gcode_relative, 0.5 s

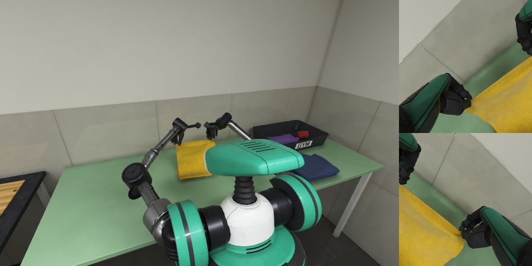R 694 -137 211, 15 1 -99, 99 8 15, 0, tips 14 47 122, 24 55 125, 4 56 126, -13 49 122, -28 51 110. L 698 67 214, 15 0 -99, -99 5 -15, 0, tips 14 -39 125, 22 -51 126, 2 -49 126, -13 -47 122, -28 -49 109. Base. Camera -271 288 774, 84 -30 -45, -34 -94 1

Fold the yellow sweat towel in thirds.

T1 G91 G1 X-6.4 Y-0.2 Z23.6 A0.0 B-0.5 C0.0 S0.0
T2 G91 G1 X-6.0 Y-0.4 Z23.3
